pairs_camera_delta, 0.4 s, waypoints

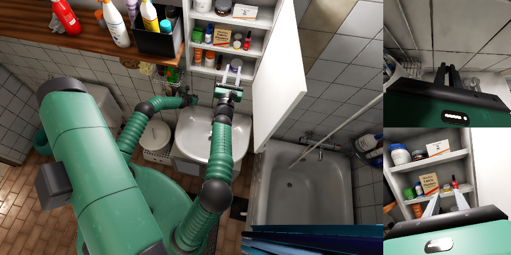R 178 -249 926, 24 -90 36, 97 21 -13, 38. L 23 -219 1524, 33 -28 90, 90 39 -21, 12. Base. Camera 2321, -2 -42 -91

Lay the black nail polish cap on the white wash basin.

R: position x=+2 y=+45 z=+97 | L: position x=+2 y=+45 z=+97 grip=-12 | base forward=+0 left=+0 turn_left=+0.0
